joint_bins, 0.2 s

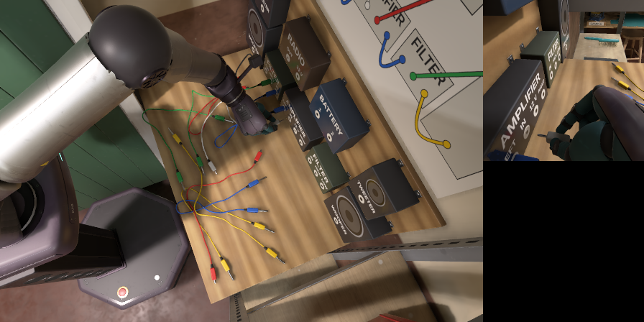R joints -9 69 18 84 88 -64 17, 651 53 117, 63 -7 -78, -11 -99 0, 0, tips 17 37 124, 16 57 125, 6 45 62, -10 43 56, -22 42 51. Torso joints 839. Base. Camera 404 -233 892, 15 27 -95, 92 -38 4

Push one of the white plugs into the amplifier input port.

128 128 128 128 128 128 128 0 128 128 128 128 128 128 128 128 128 128 128 128 128 128 128 128 128 128 128
